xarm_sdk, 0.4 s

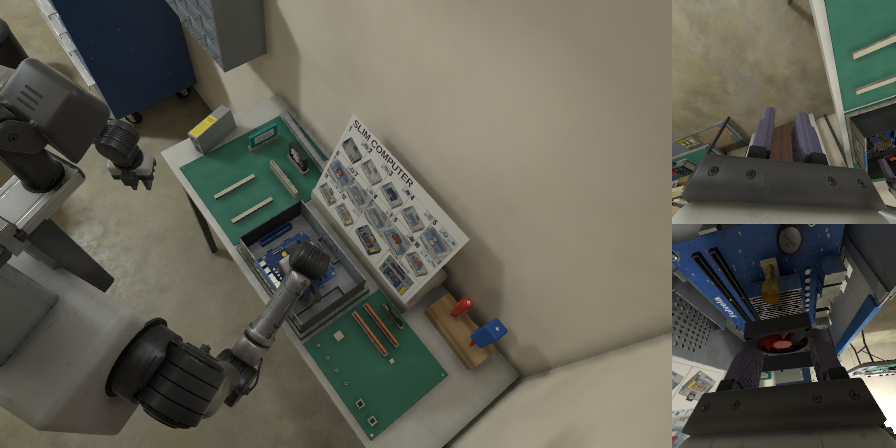R 432 -193 101, 19 39 -90, -91 42 -1, 58. L 391 231 203, 0 0 -100, 50 -87 1, 24. Base. Camera 46 -431 1254, 42 15 -90, 47 -88 8
right.set_servo_cartesian([431.6, -193.1, 100.7, -179.6, 25.6, -114.5])
right.set_gripper_position(529)
left.set_servo_cartesian([390.9, 230.9, 202.5, 179.7, 0.0, 29.7])
left.set_gripper_position(218)
base.move(0.0, 0.0, 0.0)

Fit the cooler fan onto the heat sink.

right.set_servo_cartesian([431.9, -191.1, 84.7, -179.6, 25.9, -114.1])
right.set_gripper_position(441)
left.set_servo_cartesian([390.7, 230.3, 202.0, 179.6, 0.1, 29.7])
left.set_gripper_position(221)
base.move(0.0, 0.1, 0.0)
